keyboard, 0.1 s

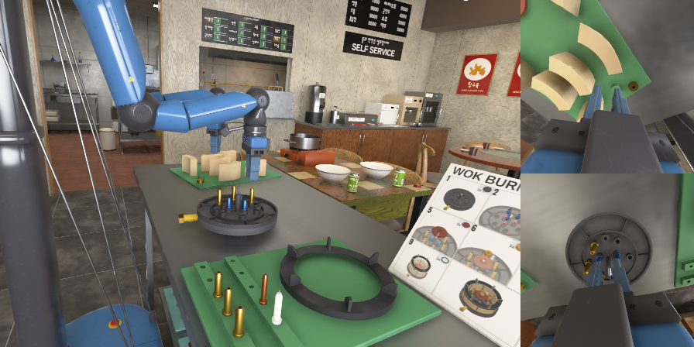R -7 255 894, 0 100 1, 33 0 -94, 22. L -175 264 1279, 0 100 0, -23 0 -97, 23. Base. Camera 1226, 2 27 96, 100 -7 0

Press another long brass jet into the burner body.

R> a4 f1 s29 q1 z14
